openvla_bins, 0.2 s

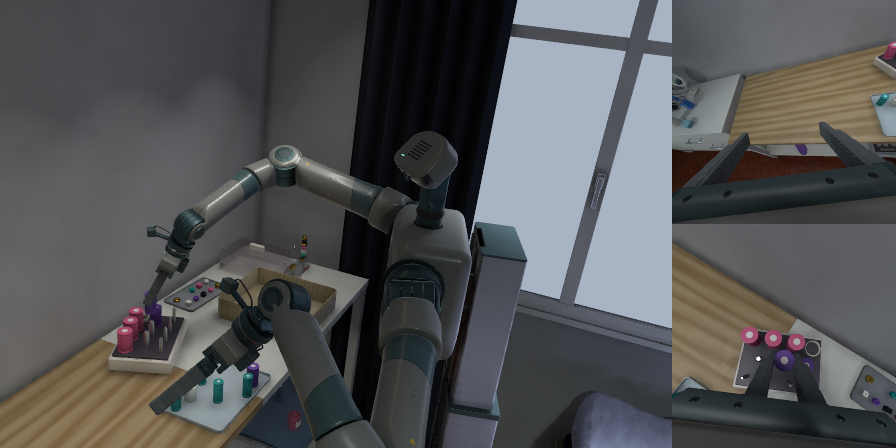R -532 211 1739, -52 80 30, -3 -37 93, 32. L -280 291 1072, -75 62 23, 19 -13 97, 128. Base. Camera 1059, 10 -93 -36

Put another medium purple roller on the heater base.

126 147 135 127 130 127 44 128 128 128 128 128 128 255 128 128 128
